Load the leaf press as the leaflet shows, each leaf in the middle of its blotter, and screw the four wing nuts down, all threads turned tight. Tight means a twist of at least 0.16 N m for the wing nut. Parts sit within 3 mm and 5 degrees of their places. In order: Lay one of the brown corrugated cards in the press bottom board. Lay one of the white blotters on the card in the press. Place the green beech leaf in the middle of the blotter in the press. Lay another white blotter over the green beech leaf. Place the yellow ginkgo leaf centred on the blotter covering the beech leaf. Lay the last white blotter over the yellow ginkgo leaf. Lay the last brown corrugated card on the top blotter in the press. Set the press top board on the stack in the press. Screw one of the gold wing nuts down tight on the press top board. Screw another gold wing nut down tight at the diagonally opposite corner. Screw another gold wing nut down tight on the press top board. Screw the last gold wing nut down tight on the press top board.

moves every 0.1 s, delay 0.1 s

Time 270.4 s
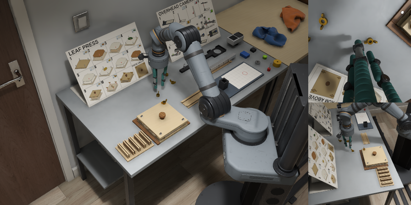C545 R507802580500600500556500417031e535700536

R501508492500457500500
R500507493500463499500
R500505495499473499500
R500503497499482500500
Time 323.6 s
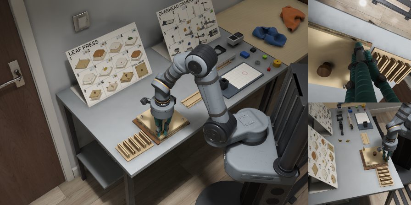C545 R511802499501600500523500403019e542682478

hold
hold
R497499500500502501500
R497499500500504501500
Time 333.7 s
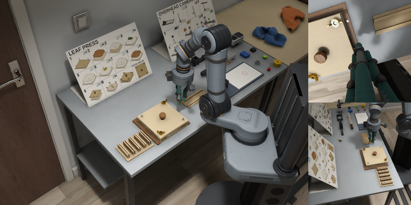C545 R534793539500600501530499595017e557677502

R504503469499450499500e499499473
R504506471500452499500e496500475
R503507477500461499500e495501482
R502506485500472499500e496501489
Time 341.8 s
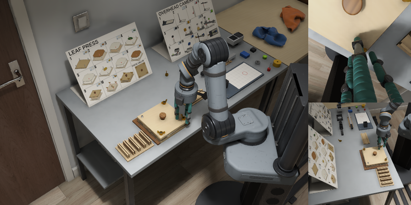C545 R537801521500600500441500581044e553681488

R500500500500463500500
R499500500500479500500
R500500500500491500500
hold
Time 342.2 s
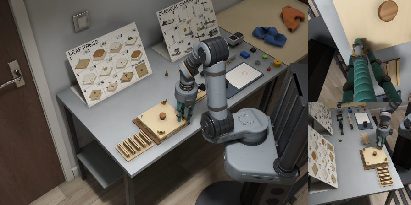C545 R537801522500600500407500537032e553680488

hold
R499500500500500500500
hold
hold
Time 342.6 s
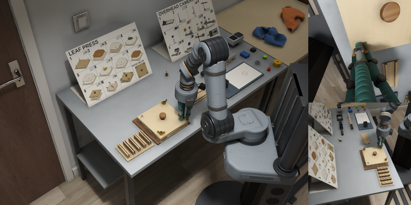C545 R537801522500600500406500534018e553680489

hold
R500500500500523500500
R500500500500546500500
R500500500500555500500
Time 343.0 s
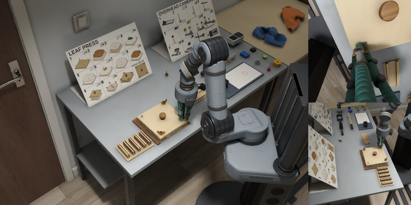C545 R537801522500600500416500555017e553680488

R500500500500555500500
R500500500500555500500
R499500500500555500500
R499500500500556500500
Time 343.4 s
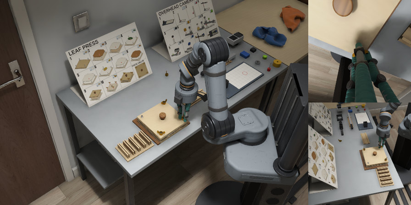C545 R537801521500600500472500596017e553681488

R499500500500556500500
R499500500500556500500
R499500500500556501500
R499500500500555501500e501503496
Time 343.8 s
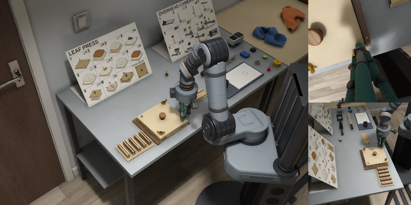C545 R537801521500600500552500585017e553681488

R499500500500555500500
R500500499500556500500
R500500500500556501500
R500500500500555501500
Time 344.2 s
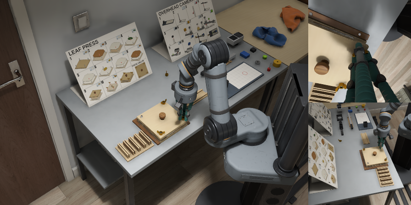C545 R537801521500600500600500510017e553682487

R500500500500555501500
R500500500500555501500
R500500500500556501500
R500500500501556501500
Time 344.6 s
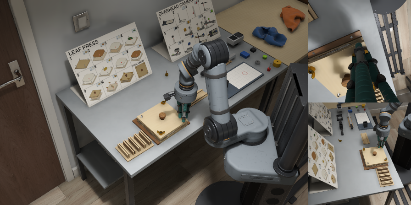C545 R537801521500600500582499442017e553682487

R500500500501556500500
R501500500501556500500
R501500501501555501500
R501500501501555501500
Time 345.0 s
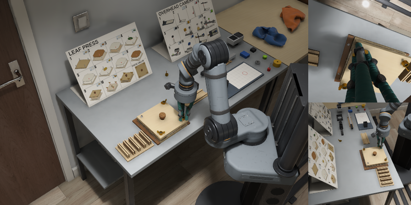C545 R537802521500600499512499401017e553682487

R500500501501555500500
R500500500501556500500
R500500500501553500527
R500500500500538500500
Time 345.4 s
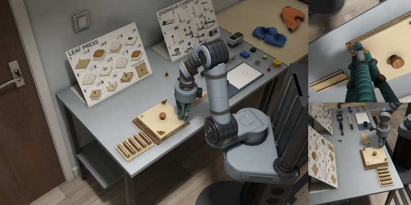C545 R537802522500600500428500430017e554682487

R500500500500522500500
R500500500500510500500
hold
R500500500
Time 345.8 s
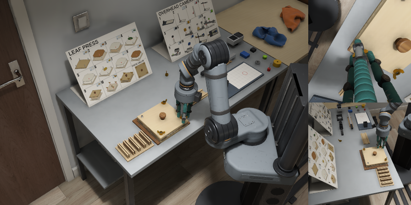C545 R537802522500600499411500454043e554683487

hold
hold
hold
R500500500500477500500
R500500500500455500500
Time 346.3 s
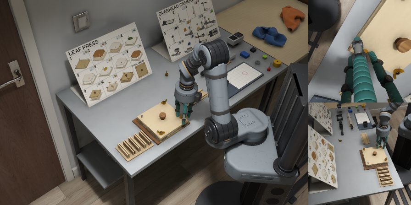C545 R537802522500600500411500454044e554683487

R500500500500446500500
R500500500500445500500e502500497
R500499500500445500500
R500499499500445500500
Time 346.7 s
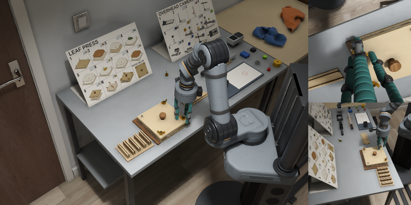C545 R537802522500600500465500406044e554683487

R500500500500445500500
R500501500500446500500
R500500500500445500500
R500500500500445500500
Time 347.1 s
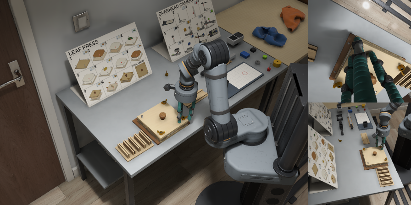C545 R537802521500600500544500410044e554682487

R500500500500445500500
R500500500500445500500
R500499500500446500500
R500500500500446500500
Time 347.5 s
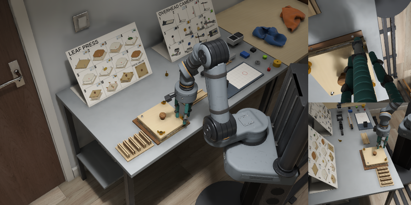C545 R537801521500600500598500480044e553682487

R500500500500445500500
R500500500500445500500
R500500500500445499500
R500500500500445499500e499502499
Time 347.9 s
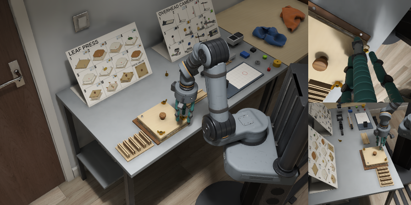C545 R537801521500600500587500549044e553681487

R500500500500445500500
R501500499500445500500
R500500500500445500500
R500500500500445499500
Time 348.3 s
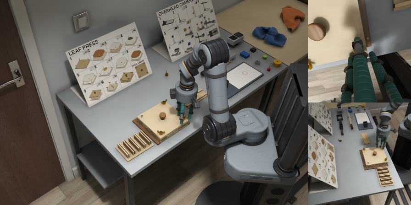C545 R537801521500600500524500597044e553681487

R500500500500446499500
R500500500500446500500
R500500500500446500500
R500500500500448500465
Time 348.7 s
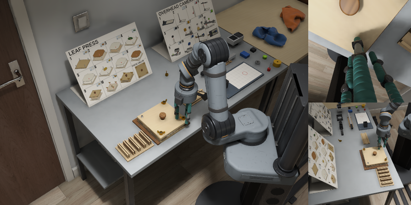C545 R537801521500600500438500578044e553681488

R500500500500462499500
R500500500500478499500
R500500500500491500500
hold
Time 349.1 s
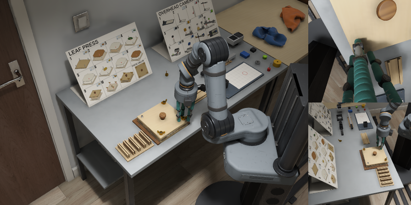C545 R537801521500600500409500541031e553681488

hold
hold
hold
hold
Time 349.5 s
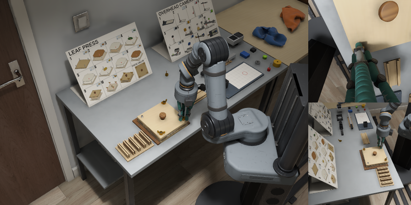C545 R537801521500600500408500540018e553680488

R500499500500523500500
R500499500500545500500
R500499500500554500500
R500499500500554501500
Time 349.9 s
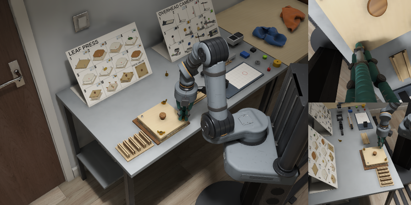C545 R537801521500600500433500574017e553681488

R500499500500554501500
R500499500500555501500
R500499500500555501500
R500499500500555501500
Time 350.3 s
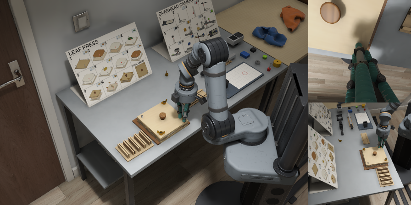C545 R537801521500600500497500600017e553681488

R500499500500555501500
R499499500500555501500
R499499500501555501500
R499499500501555501500
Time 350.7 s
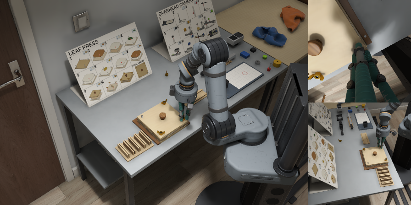C545 R537801522500600500577500563017e553681488

R500499500500555501500e501502495
R500500500500555501500
R500499499501555500500
R499499500501555500500
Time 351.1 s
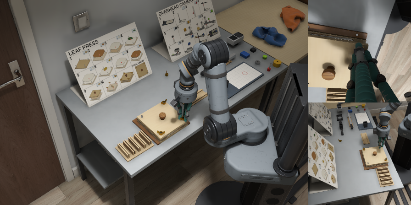C545 R537801522500600500599500487017e553682487

R499500500501555501500
R500500500501554501500
R500499499501554500500
R500499500501555500500
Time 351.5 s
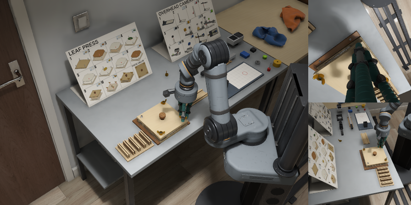C545 R537802522500600500567500425017e554682487

R500500500501555501500
R500500500501555500500
R500499500501555500500
R500499500501555500500
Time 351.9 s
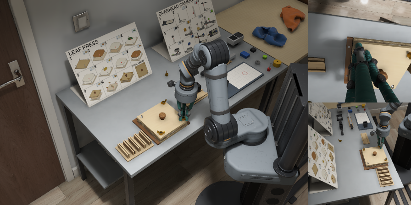C545 R537802521500600499492499400017e554682487

R501500500501555500500
R501499500501552500527
R501499500500537500500
R500500500500521500500
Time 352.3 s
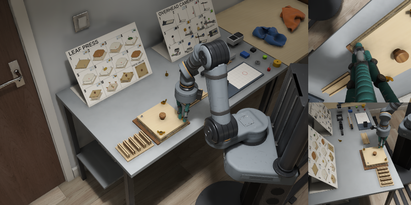C545 R537802521500600500423500437018e554682486

R500500500500510500500
hold
hold
hold
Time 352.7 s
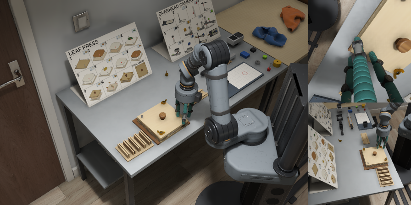C545 R537801521500600500411500454044e554682486

R500500500500477499500
R500500500500454499500
R500501500500446500500
R500500500500446500500
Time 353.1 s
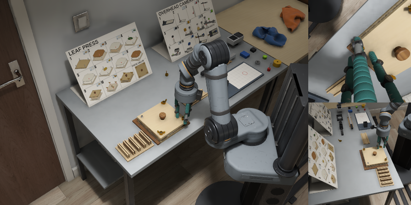C545 R537801521500600500431500427044e554682486

R500500500500445500500
R499500500500444500500
R499500500500445500500
R500500500500446500500e501502498
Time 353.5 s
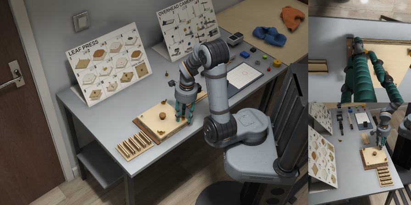C545 R537802521500600500506500400044e553682487

R501500500500445500500
R500500500500445500500
R500500501500445499500
R500500501500445499500
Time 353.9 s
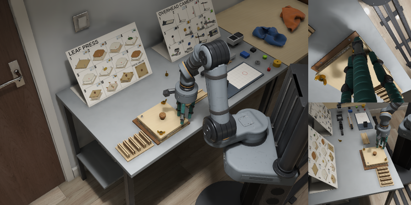C545 R537801521500600500583500444044e554682486

R500500500500445500500
R500500500500446500500
R500500500499445500500
R500500500499445499500
